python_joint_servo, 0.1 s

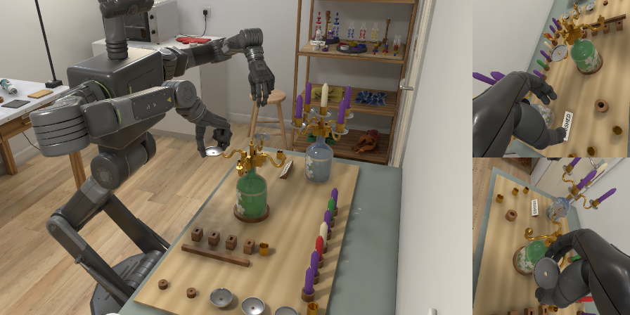R joints 116 56 -102 129 94 -50 13, 366 -102 1036, 4 0 -100, 47 88 2, 49, tips 15 11 124, 24 75 125, 6 76 125, -10 43 56, -22 42 51. L joints 74 77 -51 123 100 -73 -3, 380 257 1056, 0 0 -100, -64 76 0, 47, tips 14 -16 124, 24 -78 125, 6 -77 125, -10 -40 66, -21 -39 60. Torso joints 286. Base. Camera 805 -1046 1571, -32 82 -48, 93 36 -2
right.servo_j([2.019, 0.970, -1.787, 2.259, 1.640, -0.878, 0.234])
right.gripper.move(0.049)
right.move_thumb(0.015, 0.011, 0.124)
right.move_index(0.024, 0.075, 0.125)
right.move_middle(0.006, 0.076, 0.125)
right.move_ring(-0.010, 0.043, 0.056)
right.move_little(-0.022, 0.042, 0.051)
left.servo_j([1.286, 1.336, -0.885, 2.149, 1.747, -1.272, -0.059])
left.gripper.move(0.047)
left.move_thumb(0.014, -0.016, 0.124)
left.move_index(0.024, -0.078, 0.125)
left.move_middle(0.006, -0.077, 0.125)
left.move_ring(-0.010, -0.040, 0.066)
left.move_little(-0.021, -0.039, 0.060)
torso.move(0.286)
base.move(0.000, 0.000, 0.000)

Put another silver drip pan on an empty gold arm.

right.servo_j([2.036, 0.744, -1.775, 2.219, 1.525, -0.861, 0.500])
right.gripper.move(0.034)
right.move_thumb(0.016, 0.023, 0.124)
right.move_index(0.024, 0.069, 0.124)
right.move_middle(0.006, 0.069, 0.124)
right.move_ring(-0.010, 0.042, 0.056)
left.servo_j([1.285, 1.337, -0.885, 2.149, 1.748, -1.271, -0.060])
left.gripper.move(0.046)
left.move_middle(0.006, -0.078, 0.125)
left.move_ring(-0.010, -0.041, 0.066)
